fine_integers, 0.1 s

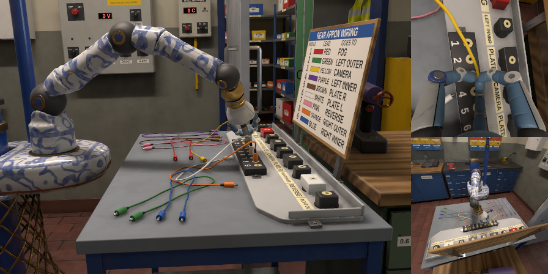R 705 -33 917, 32 48 -82, 83 -56 -1, 1, tips 0 -14 133, 6 0 133, -4 3 133. Base. Camera 518 -1267 1203, 4 97 -22, 100 -4 -3
70489,-3261,91650,-24308,-12854,-7639,122,0,-1436,13257,635,0,13312,-385,338,13334,0,0,0

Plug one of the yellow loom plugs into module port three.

70886,-3720,90932,-24354,-12870,-7635,235,0,-271,12594,-1219,-769,11988,983,-495,12037,-13,0,-5
